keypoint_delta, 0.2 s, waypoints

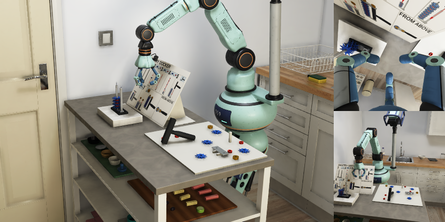R -101 654 2236, -1 100 1, 42 1 -91, 48, tips 0 -32 132, 28 16 133, -27 16 132. Base. Camera 1717, 0 33 94, 100 -1 0

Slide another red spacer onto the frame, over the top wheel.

R545504473502501503502499493t500500500i500500499m500500500
